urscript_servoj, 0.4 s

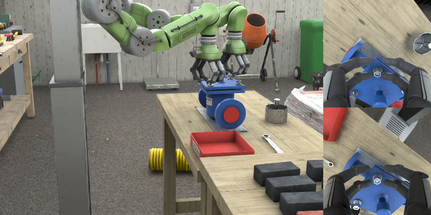R joints -23 -27 61 76 123 144 22, 403 -62 969, 0 0 -100, -56 83 0, 26, tips 18 -21 131, 18 21 131, -18 21 131, -18 -21 131. L joints -15 4 54 44 134 129 -83, 545 73 969, 0 0 -100, 62 -78 0, 24, tips 18 21 130, 18 -19 130, -18 -19 130, -18 18 130. Torso joints 829. Base. Camera 1 -1634 1315, 14 95 -26, 99 -14 -1
servoj([-0.4020, -0.4647, 1.0714, 1.3240, 2.1525, 2.5052, 0.3862]) # right
rq_move(202) # right
set_thumb([0.018, -0.021, 0.131]) # right
set_index([0.018, 0.021, 0.131]) # right
set_middle([-0.018, 0.021, 0.131]) # right
set_ring([-0.018, -0.021, 0.131]) # right
servoj([-0.2649, 0.0748, 0.9405, 0.7754, 2.3309, 2.2486, -1.4413]) # left
rq_move(206) # left
set_thumb([0.018, 0.021, 0.130]) # left
set_index([0.018, -0.019, 0.130]) # left
set_middle([-0.018, -0.019, 0.130]) # left
set_ring([-0.018, 0.018, 0.130]) # left
set_torso([0.829])
set_base([0.000, 0.000, 0.0000])

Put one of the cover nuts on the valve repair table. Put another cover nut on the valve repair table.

servoj([-0.4024, -0.4566, 1.0439, 1.3340, 2.1721, 2.4802, 0.4055]) # right
rq_move(231) # right
set_thumb([0.018, -0.011, 0.131]) # right
set_index([0.018, 0.016, 0.131]) # right
set_middle([-0.018, 0.016, 0.131]) # right
set_ring([-0.018, -0.016, 0.131]) # right
servoj([-0.2655, 0.0759, 0.9220, 0.7823, 2.3465, 2.2251, -1.4256]) # left
rq_move(224) # left
set_thumb([0.018, 0.016, 0.131]) # left
set_index([0.018, -0.015, 0.131]) # left
set_middle([-0.018, -0.015, 0.131]) # left
set_ring([-0.018, 0.014, 0.131]) # left
set_base([0.000, 0.000, 0.0002])
